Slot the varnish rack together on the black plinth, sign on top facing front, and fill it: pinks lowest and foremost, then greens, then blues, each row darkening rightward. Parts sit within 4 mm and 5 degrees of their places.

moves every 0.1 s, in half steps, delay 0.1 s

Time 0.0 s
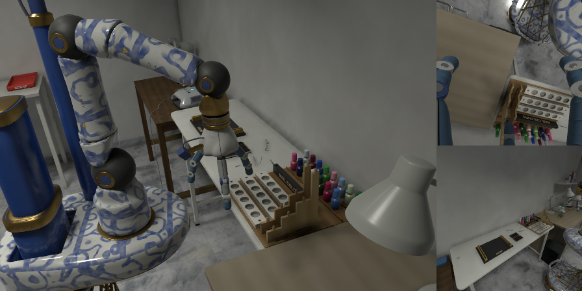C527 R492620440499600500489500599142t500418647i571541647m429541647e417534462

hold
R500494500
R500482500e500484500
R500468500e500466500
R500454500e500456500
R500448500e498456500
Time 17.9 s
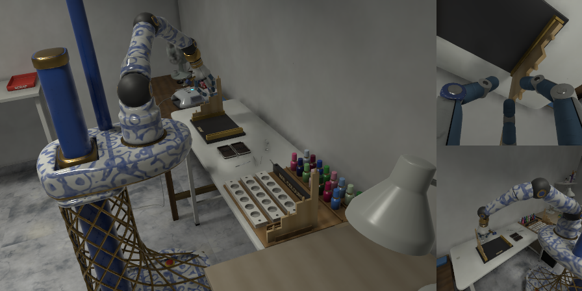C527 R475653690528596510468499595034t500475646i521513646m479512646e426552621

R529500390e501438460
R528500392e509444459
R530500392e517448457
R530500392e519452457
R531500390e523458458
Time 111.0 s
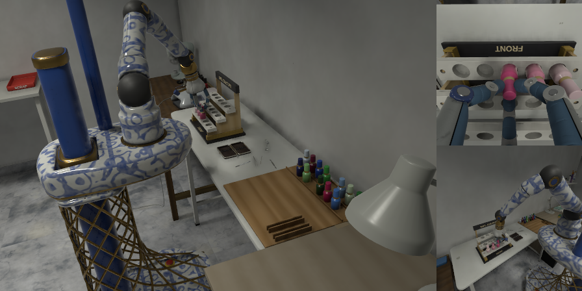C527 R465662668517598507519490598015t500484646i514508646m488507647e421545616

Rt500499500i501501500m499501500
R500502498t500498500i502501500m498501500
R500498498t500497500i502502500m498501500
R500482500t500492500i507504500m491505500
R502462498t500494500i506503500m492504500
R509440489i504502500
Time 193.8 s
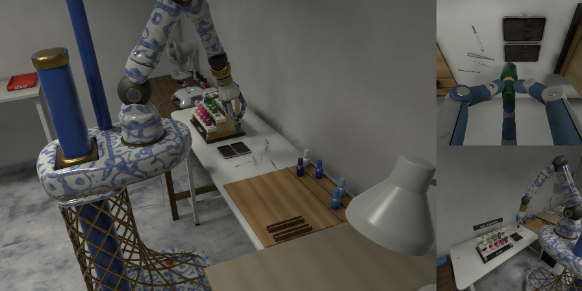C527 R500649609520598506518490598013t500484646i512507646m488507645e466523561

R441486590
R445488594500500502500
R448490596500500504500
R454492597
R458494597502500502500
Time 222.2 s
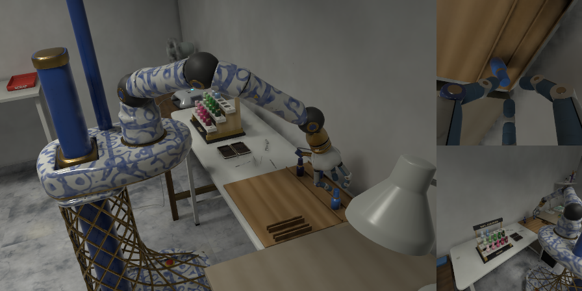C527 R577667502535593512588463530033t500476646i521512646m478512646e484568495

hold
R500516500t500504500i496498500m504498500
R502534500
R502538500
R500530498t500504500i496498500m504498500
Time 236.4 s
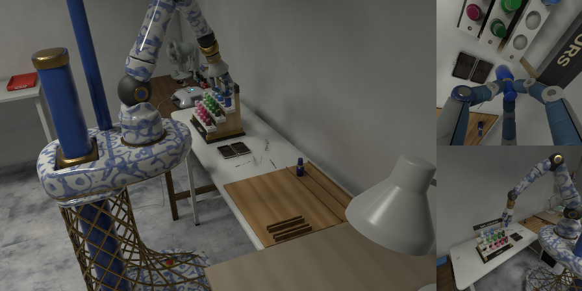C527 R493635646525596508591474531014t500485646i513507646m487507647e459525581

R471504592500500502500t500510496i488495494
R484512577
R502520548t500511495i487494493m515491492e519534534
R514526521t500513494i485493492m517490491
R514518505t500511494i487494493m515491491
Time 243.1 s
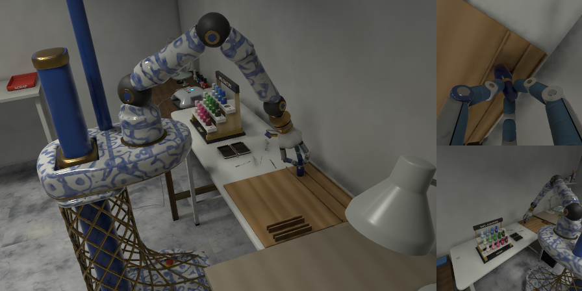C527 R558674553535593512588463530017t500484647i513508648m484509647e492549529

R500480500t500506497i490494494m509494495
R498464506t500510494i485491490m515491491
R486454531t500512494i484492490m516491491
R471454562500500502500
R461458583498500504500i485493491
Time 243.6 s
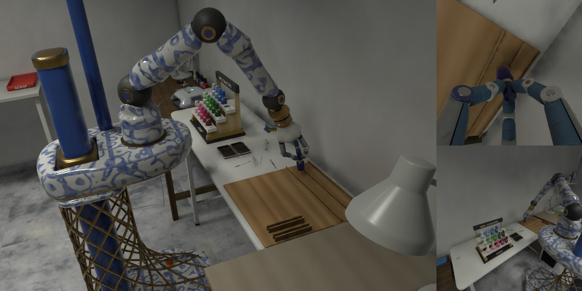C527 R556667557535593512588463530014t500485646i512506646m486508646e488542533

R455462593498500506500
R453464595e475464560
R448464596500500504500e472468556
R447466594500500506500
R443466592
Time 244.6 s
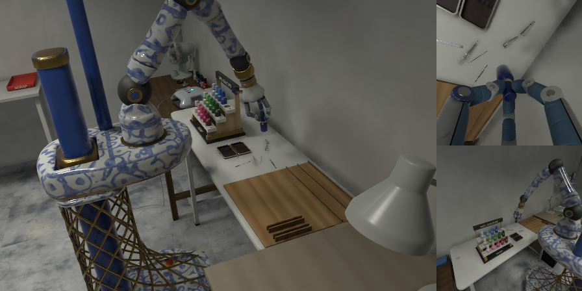C527 R525648605529595509590470531013t500485646i512506646m486508646e469525563

R422468576500500504500
R424470576500500504500
R426474581500500504500e474494524
R431476585500500504500
R437480589500500504500
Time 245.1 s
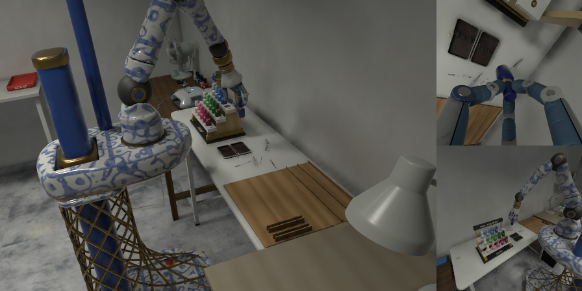C527 R505640625526596508591473531013t500485646i512506646m486508646e460522571

R442486596i485494492
R450490596500498504500
R463494589
R476500576500500502500
R496510552
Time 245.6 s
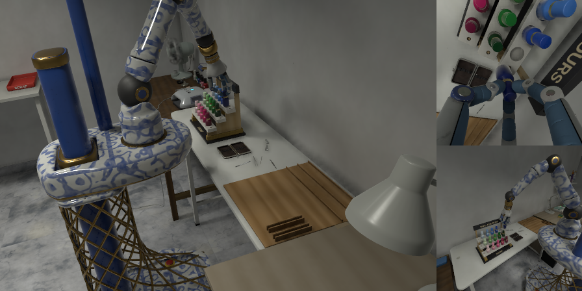C527 R492637650524597507592475532013t500485646i512506646m486508646e460527584

R514518527
R515514509
hold
hold
hold
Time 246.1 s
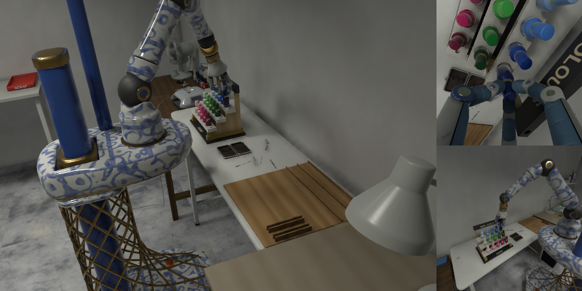C527 R493640655523597507592476532013t500485646i512506646m486508646e462530587

R506506502498500500500
R508510505496500500500
R506514504496500500500
R502516502
R500516500
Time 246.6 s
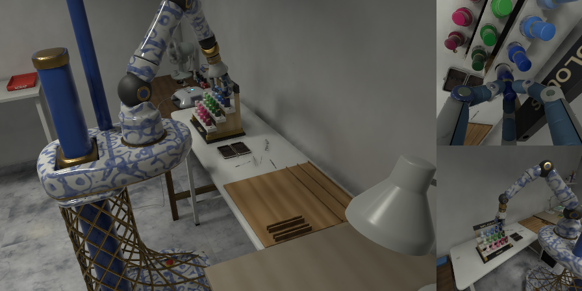C527 R494642656523597505592476532013t500485646i512506646m486508646e463533590

R500512500
hold
hold
hold
hold
R500504500t500509496i489496495m512494494
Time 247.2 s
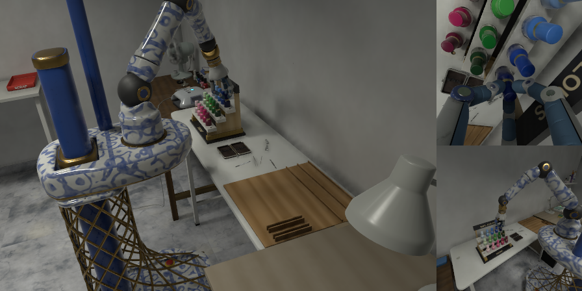C527 R494644656524597505592476532013t500485646i512506646m486508646e463533590

R500508500t500503498i496498498m504498498
Rt500499500i501500500m499500500
Rt500498500i501500500m499500500
Rt500498500i502501500m499501500
R498500498t500498500i502501500m498501500
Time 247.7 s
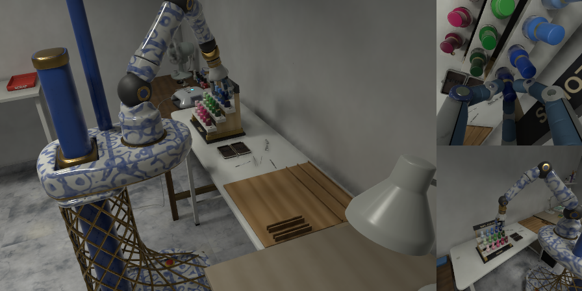C527 R494645656524597505592476532018t500483646i513507646m484509646e464534591

R496484498t500494500i506504500m495503500
R490468497t500493500i507505500m494504500
R477450492m496503500e484474475
R461438487i504503500e474464468
R449430484
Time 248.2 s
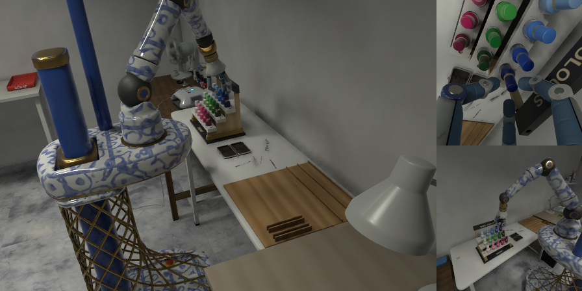C527 R489636654524597505592476532032t500476646i520512646m478512646e460528586

R443428482
R447434484t500499500
R453446484
R465460489
R474470494
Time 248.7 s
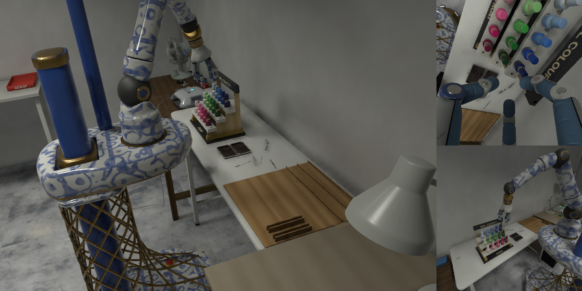C527 R477620650524597506592476532034t500475646i521513646m478512646e449519577

R488484497
R496494498
hold
R500500500
hold
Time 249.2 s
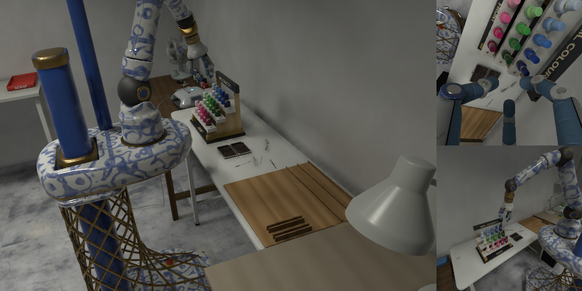C527 R475618650524597505592476532034t500475646i521513646m478512646e447518576

hold
hold
hold
hold
hold
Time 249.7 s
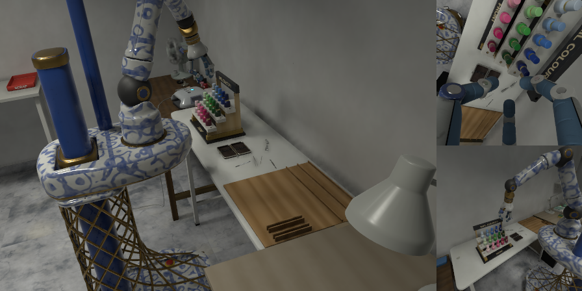C527 R475618650524597505592476532034t500475646i521513646m478512646e447518576

done
